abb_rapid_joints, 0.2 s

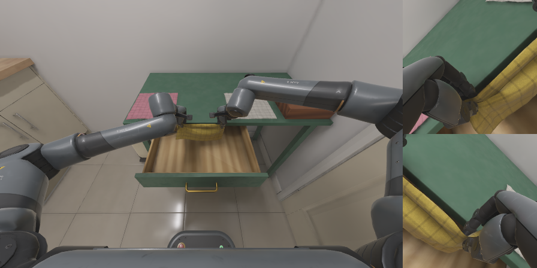R joints 83 63 -83 102 -117 56 -119, 583 -96 832, -1 0 -100, 99 12 -1, 0, tips 14 41 122, 24 50 123, 6 45 63, -14 43 57. L joints 50 55 -59 118 37 -72 64, 585 93 831, 2 0 -100, -99 16 -2, 0, tips 17 -44 121, 25 -59 125, 6 -60 123, -13 -53 121. Torso joints 534. Base. Head 0 49. Camera 129 0 1286, 66 0 -75, 0 -100 0
T_ROB_R: MoveAbsJ [82.8,63.2,-83.5,101.7,-116.6,56.4,-119.4], vmax, fine, tool0;
T_ROB_R: g_MoveTo 0.0;
T_ROB_R: Set_thumb [14.0,40.6,121.8];
T_ROB_R: Set_index [23.8,50.5,123.2];
T_ROB_R: Set_middle [5.6,45.1,63.3];
T_ROB_R: Set_ring [-13.5,42.6,56.5];
T_ROB_L: MoveAbsJ [50.4,55.4,-59.1,118.2,36.6,-72.3,64.4], vmax, fine, tool0;
T_ROB_L: g_MoveTo 0.0;
T_ROB_L: Set_thumb [17.5,-43.6,121.1];
T_ROB_L: Set_index [24.6,-58.8,124.9];
T_ROB_L: Set_middle [5.6,-59.5,123.3];
T_ROB_L: Set_ring [-13.1,-53.3,121.4];
Set_torso [533.8];
Set_base [0.0,0.0,0.0];
Set_head [0.0,48.7];

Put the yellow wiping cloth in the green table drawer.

T_ROB_R: MoveAbsJ [82.0,62.7,-83.9,101.5,-117.9,55.7,-118.7], vmax, fine, tool0;
T_ROB_R: Set_thumb [20.1,60.7,113.1];
T_ROB_R: Set_index [21.9,31.1,112.8];
T_ROB_R: Set_middle [5.6,44.8,63.8];
T_ROB_R: Set_ring [-13.3,41.9,57.2];
T_ROB_L: MoveAbsJ [49.6,54.9,-59.7,117.4,35.3,-71.5,64.5], vmax, fine, tool0;
T_ROB_L: Set_thumb [19.8,-59.8,113.7];
T_ROB_L: Set_index [23.5,-42.6,118.7];
T_ROB_L: Set_middle [5.6,-54.7,121.2];
T_ROB_L: Set_ring [-13.2,-53.3,121.4];
Set_base [0.2,0.0,0.0];
Set_head [-0.1,48.7];
